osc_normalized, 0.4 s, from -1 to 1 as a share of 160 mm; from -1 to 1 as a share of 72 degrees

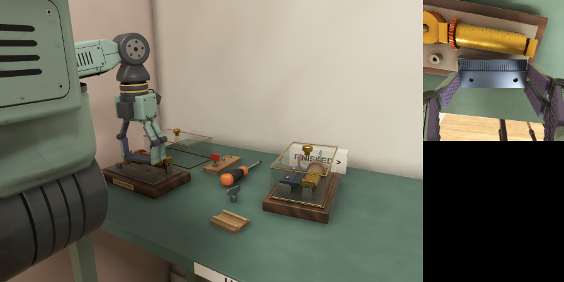R 622 218 907, 2 1 -100, 2 -100 0, 89. Base. Camera 80 -282 1143, 84 47 -28, 48 -88 -3

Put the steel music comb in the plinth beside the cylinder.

[0.019, 0.052, -0.059, -0.008, 0.019, -0.103, -0.33, 0.000, 0.000, 0.000]
